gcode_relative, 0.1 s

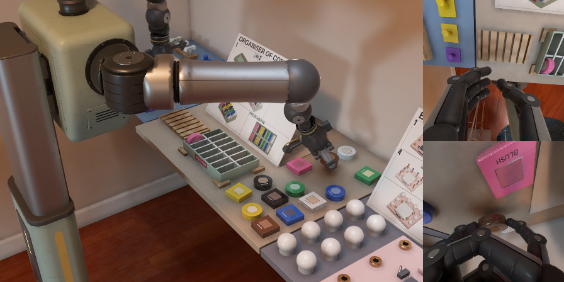R 682 -204 43, 51 -2 -86, 25 96 12, 48, tips 0 -35 139, 23 -42 46, 0 31 148, -23 -43 43. L 405 292 166, 0 0 -100, 1 -100 0, 10, tips 0 15 145, 23 -13 147, 0 -13 147, -23 -13 146. Base. Camera -323 -1212 1020, 43 72 -55, 85 -53 -3

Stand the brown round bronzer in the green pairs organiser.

T1 G91 G1 X-15.4 Y5.8 Z9.4 A4.1 B3.2 C-3.0 S33.4
T2 G91 G1 X0.0 Y0.0 Z0.0 A0.0 B0.0 C0.0 S9.7
